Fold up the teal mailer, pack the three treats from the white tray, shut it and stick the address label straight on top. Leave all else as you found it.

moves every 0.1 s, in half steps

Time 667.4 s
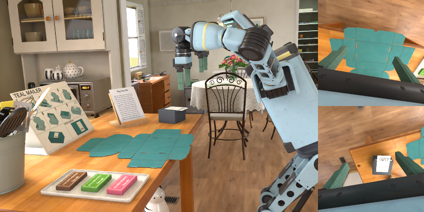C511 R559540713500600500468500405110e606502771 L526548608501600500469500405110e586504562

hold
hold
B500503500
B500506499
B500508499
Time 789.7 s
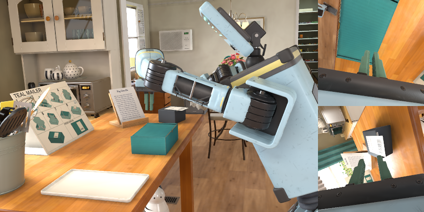C511 R542571701430553547545585471030e655550693 L487571614496600503402495520009e500526537

L501500513497510497500
L501500504500504500500
hold
hold
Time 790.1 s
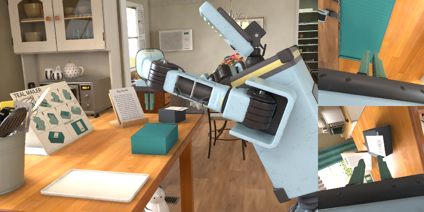C511 R542571701430553547545585471030e655550693 L487571616497600501404497527009e501527540

R495516503501500504500
R491536504504500509500
R486558509510500512500
R479570510511500517500
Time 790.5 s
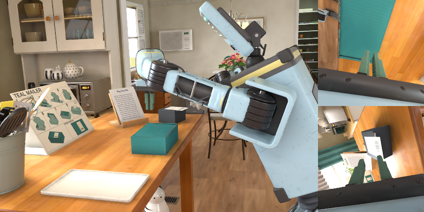C511 R540578702427547549540588474030e655551693 L487571616497600501404497527009e501526540

R477562511509500514500
R475546513506498510500
R472526516505498507500
R469516518
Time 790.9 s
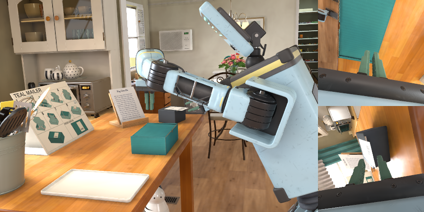C511 R536588705423539551533592478030e651552694 L487571616497600501404497527009e501526540

R471506518e469486511
R474502517
R485500511
R497502503500500500500
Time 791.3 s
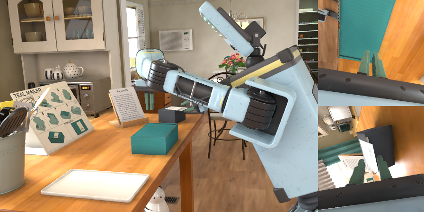C511 R530589708423538551532592479030e645549696 L487571616497600501404497527009e501526540

L500500500
R500500500500500500470
hold
hold
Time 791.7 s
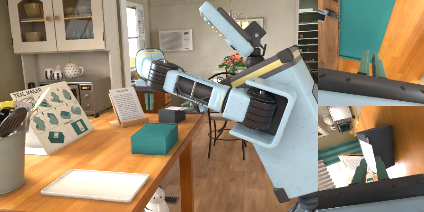C511 R530589709423538551532592479014e645549696 L487571616497600501404497527009e501526540

hold
hold
R502504498500500500500
hold
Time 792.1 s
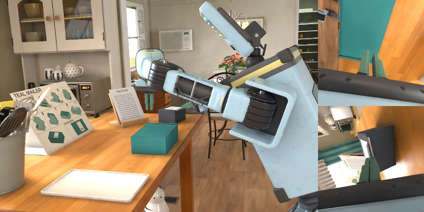C511 R529589709422537551531593480000e645549696 L487571616497600501404497527009e501527540

hold
R512502492498500498500
R522498484
R533492479497500495500
